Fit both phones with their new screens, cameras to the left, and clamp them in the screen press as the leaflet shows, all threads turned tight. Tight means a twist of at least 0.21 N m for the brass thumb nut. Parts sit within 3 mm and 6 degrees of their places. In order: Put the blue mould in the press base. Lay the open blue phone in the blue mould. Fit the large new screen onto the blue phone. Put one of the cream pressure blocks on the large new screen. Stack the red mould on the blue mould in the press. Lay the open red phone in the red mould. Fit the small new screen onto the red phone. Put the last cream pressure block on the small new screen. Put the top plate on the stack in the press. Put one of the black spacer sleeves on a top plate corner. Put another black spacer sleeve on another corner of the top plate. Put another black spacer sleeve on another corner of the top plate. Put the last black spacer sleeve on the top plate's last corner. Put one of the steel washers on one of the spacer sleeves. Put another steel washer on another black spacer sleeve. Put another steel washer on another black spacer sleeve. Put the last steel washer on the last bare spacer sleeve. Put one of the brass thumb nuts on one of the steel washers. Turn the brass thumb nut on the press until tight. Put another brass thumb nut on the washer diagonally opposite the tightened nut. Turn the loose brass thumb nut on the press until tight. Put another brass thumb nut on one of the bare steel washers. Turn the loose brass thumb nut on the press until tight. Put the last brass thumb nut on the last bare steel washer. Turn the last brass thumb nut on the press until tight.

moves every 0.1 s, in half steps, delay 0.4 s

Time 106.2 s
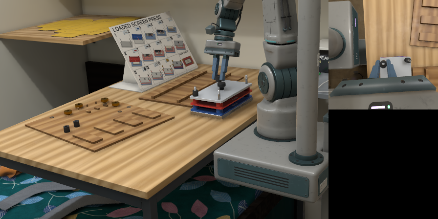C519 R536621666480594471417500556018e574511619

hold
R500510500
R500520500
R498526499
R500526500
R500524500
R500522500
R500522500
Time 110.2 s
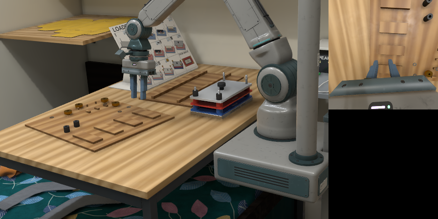C519 R464632664492599487419501559029e539525641

R376518499509502495500
R382518499508502496500
R400514498508502496500
R430510499507500498500
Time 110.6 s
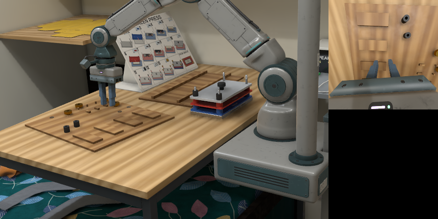C519 R438636664496600493421501561029e519539643

R460506499
R483502502
hold
hold
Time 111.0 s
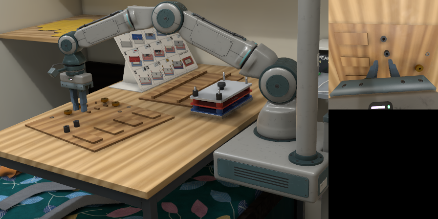C519 R414640663501600499421501562029e497565640

hold
hold
R503522500
R504544498
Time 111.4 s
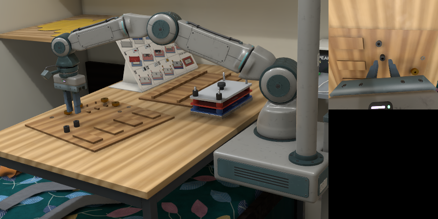C519 R412640663500600500421500561029e495568640

R504552498
R501542498
R500532500
R500526500
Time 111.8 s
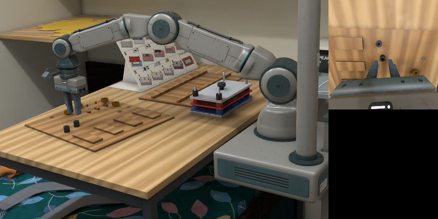C519 R412643663500600500421500561029e496568640

hold
R500504500
hold
R500500500500500500471
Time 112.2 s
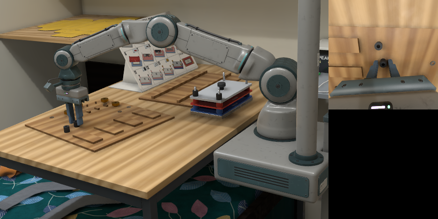C519 R412651663500600500421500561029e495570640

hold
hold
hold
hold
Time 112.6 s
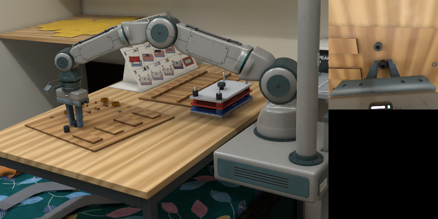C519 R412653663500600500421500561029e494571641

hold
R500486500
R502472501
R515464507500502500500
R535466514
R563468529500504500500e543424506
R589470539500506500500
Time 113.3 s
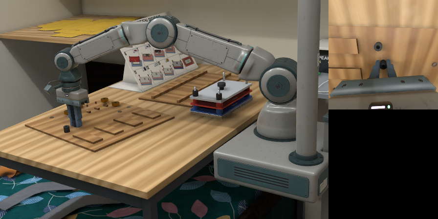C519 R412652663500600500421500561018e494571641

R605472547500506500500
R613476550498506499500
R616478550498508499500
R616478550498508499500
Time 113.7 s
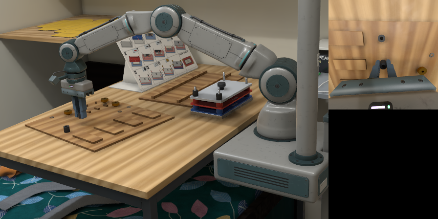C519 R419645666500600500422500563018e500561641

R614478549501506498500
R614478549501506498500
R616478550498508499500
R616476550498508499500
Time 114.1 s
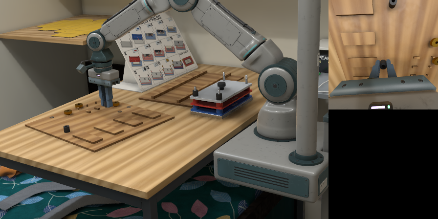C519 R442640676499600500425500567018e515543645

R615478552498508499500
R614478549500506500500
R616478550500506500500
R616478550501508498500
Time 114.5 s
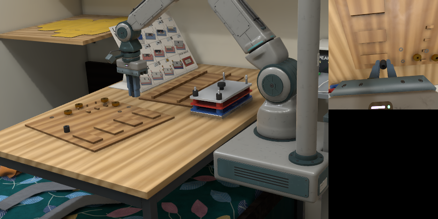C519 R466635686500600500429500570018e531532646

R616478550500508497500
R613478550498506499500
R613478550500506500500
R616478550500508500500
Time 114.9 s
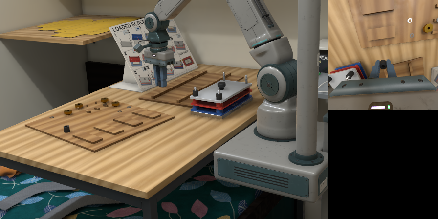C519 R490630696499600500432500574018e545524646

R616478550500508500500
R614480549500508500500
R607484545500506497500
R593488540500506497500
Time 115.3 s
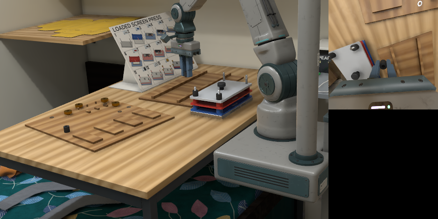C519 R514626707500600500436500577018e556520645

R566496529
R538502517500502500500
R515504507
hold
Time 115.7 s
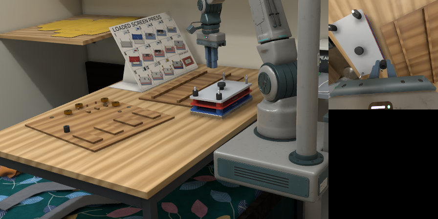C519 R540621718500600500441500581018e565519646

hold
hold
R499510502
R496518502
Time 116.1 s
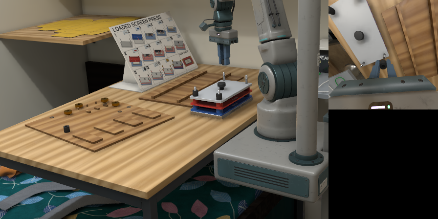C519 R547622721500600500442500581018e566519647

R496526502
R496526502
R497524500
R497520500
R500522500
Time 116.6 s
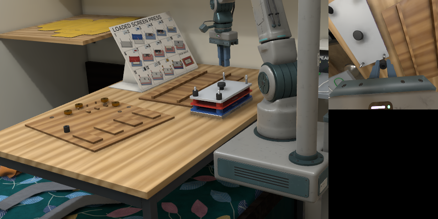C519 R547624721500600499442501581018e566520648

R500526500
R500532500
R500534500
R502530501
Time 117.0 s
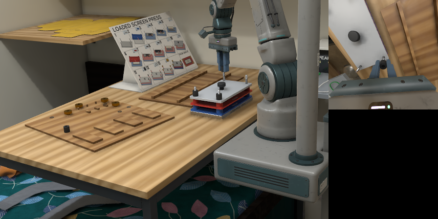C519 R546629721500600499442501581018e565522651

R502520501
R502510501
hold
hold
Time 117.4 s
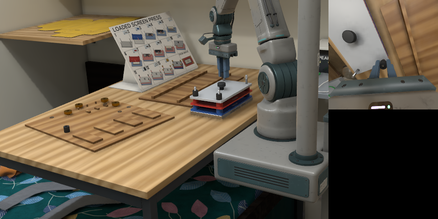C519 R546635721500600499442501581018e564523654

R502500501500500500511
hold
hold
hold
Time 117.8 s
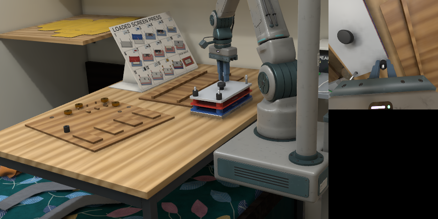C519 R546638721500600500442500581018e564524655

R498496499
R500476500
R497452498
R486438492
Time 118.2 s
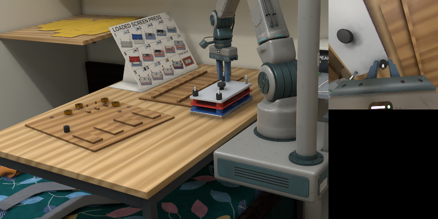C519 R546638721500600500442500581029e564524655

R467440484
R438464469
R410488455
R389506447
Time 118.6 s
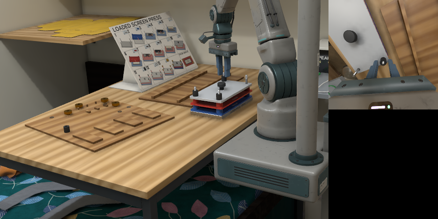C519 R546631721500600500442500581029e565522653

R383512442
R382516440
R383514442
R383514442
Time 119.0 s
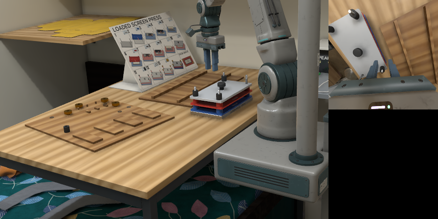C519 R531625714500600500442500581029e562520646

R382514440
R382514440e441518492
R383514442502498501500
R383514442
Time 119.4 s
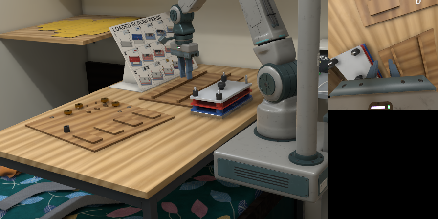C519 R507628702500600500442501581029e554521644

R383514442
R383514442
R382514440
R383514442
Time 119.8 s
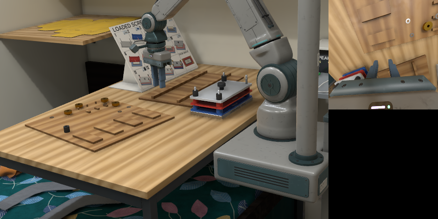C519 R482631689500600500441500581029e542524643

R383514442
R383514442
R383514442
R383514442
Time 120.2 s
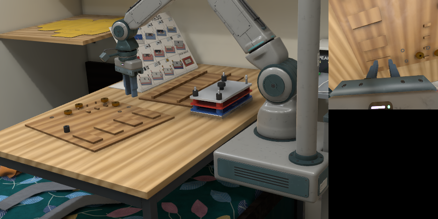C519 R458634677500600500441500581029e528531642

R383514442
R388514443
R395514446
R421510458
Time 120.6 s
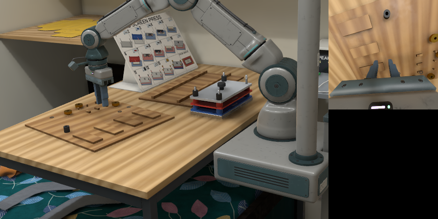C519 R433637665500600500441500581029e513543640

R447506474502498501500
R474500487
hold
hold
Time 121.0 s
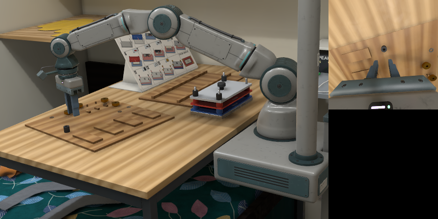C519 R411640654501600500441501581029e496563635

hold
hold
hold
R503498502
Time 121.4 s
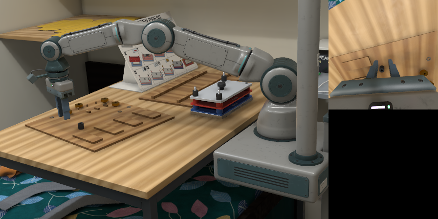C519 R406640651500600500441500581029e491572632

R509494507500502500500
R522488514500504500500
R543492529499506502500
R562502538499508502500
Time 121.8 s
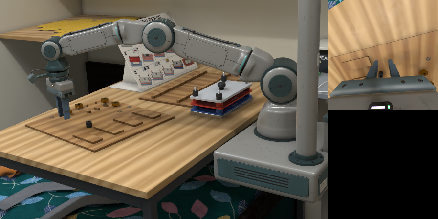C519 R406640651500600500441500581029e491572632

R560508537500508500500
R543508526500506500500
R523506513
hold
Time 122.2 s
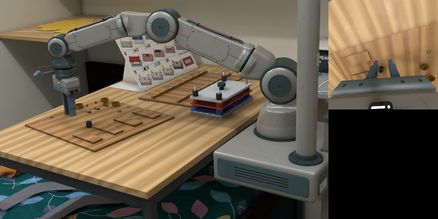C519 R414639656499600500444500583029e498561635

hold
hold
R504494501
R510488500500502500500
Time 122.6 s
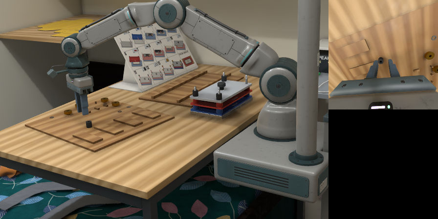C519 R420640660499600500446500584029e501556637

R516488500
R518494499
R513498500
hold
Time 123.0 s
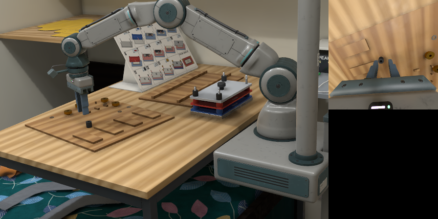C519 R420640660499600500446500584029e502555637

hold
hold
R500518500
R501536498
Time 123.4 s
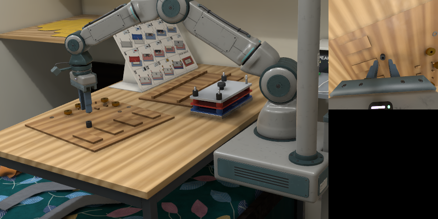C519 R423638660499600500447500585029e504552637

R501548498
R503542500
R503536500
R500532500
R500524500
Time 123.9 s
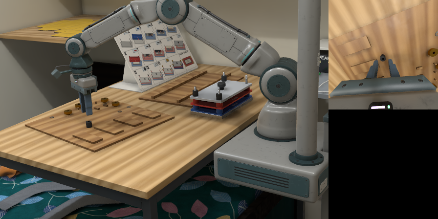C519 R423642659500600500447500585029e503553637

R500516500
hold
hold
R500510500501500498471
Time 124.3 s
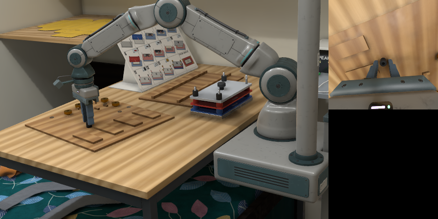C519 R424650659500600500447500585029e502556638

hold
hold
hold
hold
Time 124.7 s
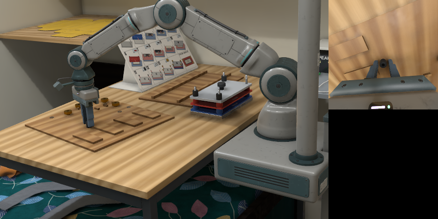C519 R424651659499600500447500585029e501556638

hold
R502496501
R503482502
R516468505
R536462513
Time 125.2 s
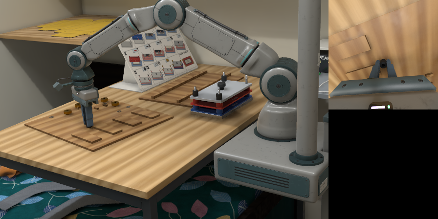C519 R424651659500600500447500585019e501557638

R566462523498502499500
R592464531
R610466538500502500500e574424502
R619468540500502500500e578428500
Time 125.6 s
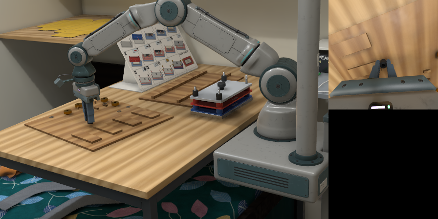C519 R426647660500600501447499585019e503554637

R619470540e580436502
R620470541498502499500e580442502
R620470541
R620470541500502500500
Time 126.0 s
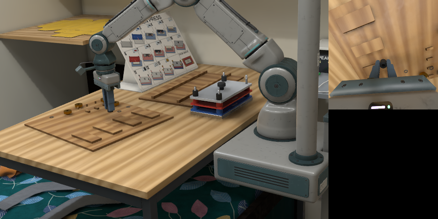C519 R445640667500600500448499586019e515540639

R619472540
R619472540500504497500
R618472541
R619472542
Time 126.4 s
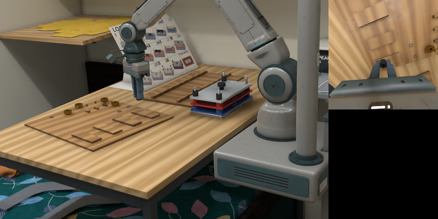C519 R470634675500600500449500586019e532527638

R620472541500502500500
R620472541
R620478541498502499500
R620484541498502499500
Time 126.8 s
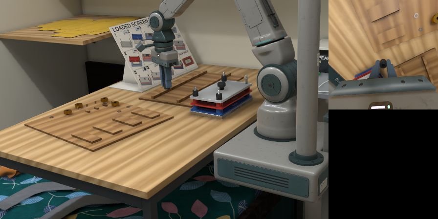C519 R495628683500600500451500587019e548520636

R620488541
R622488542501502498500
R623488540501504498500
R620490541
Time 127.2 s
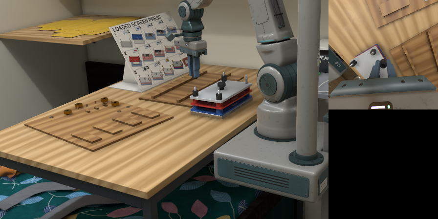C519 R520623692500600500452500588019e561515632

R613494537
R600498535500502500500
R572502525
R543506513
